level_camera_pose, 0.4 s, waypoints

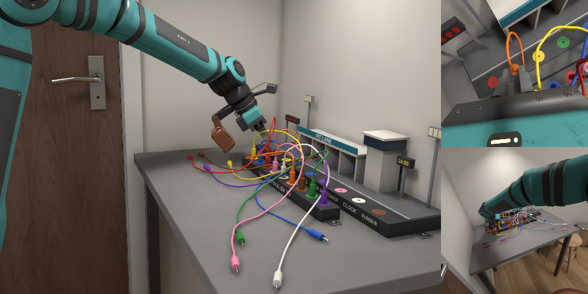R 145 289 1144, 58 82 1, 3 -1 -100, 19. Camera 342, 0 25 97, 100 -1 0
R536572536558582501503499400019

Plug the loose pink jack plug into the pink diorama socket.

R521552534556583498497500400019
